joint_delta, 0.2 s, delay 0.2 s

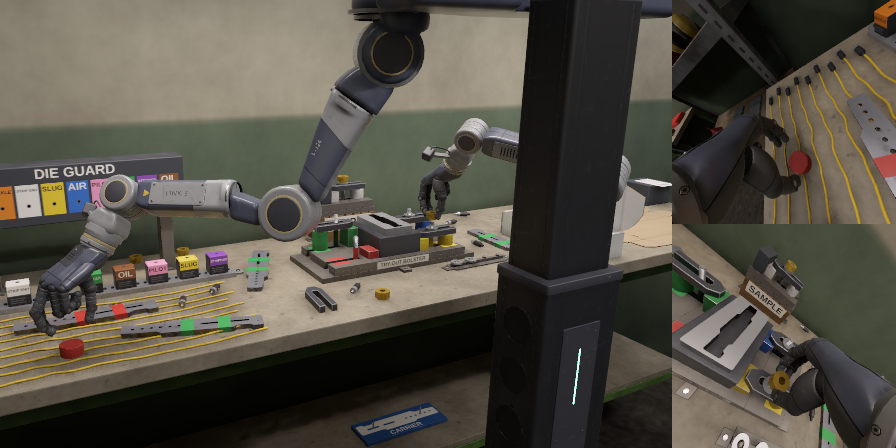R joints 72 31 -99 108 9 -70 37, 459 -172 124, 0 0 -100, 100 0 0, 22, tips 15 27 124, 24 65 125, 6 64 126, -10 43 56, -22 41 51. L joints 66 35 -18 54 -22 -67 60, 310 706 62, 0 0 -100, 26 -97 0, 52, tips 15 -13 124, 23 -80 125, 6 -80 126, -10 -40 66, -21 -39 60. Torso joints 746. Base. Camera -778 743 518, 86 -44 -27, -46 -89 1

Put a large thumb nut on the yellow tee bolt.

R506498493496497509500485t502522493i498488496m500490496r500500500l500500500 L500500500499500500500501t500500500i500499500m500500500r500500500l501500499 B500500500
